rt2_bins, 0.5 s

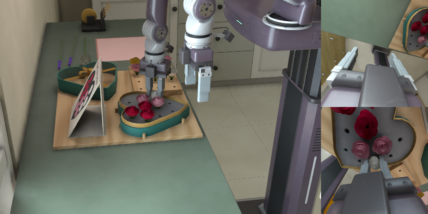R 381 -52 77, 0 -1 -100, 86 -51 0, 30. L 317 251 240, -1 0 -100, 10 -100 0, 94. Base. Camera 586 1282 769, -14 -86 -48, -99 16 1

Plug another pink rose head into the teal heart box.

0 129 128 143 128 128 127 140 128 128 128 128 128 128 0 128 128 128
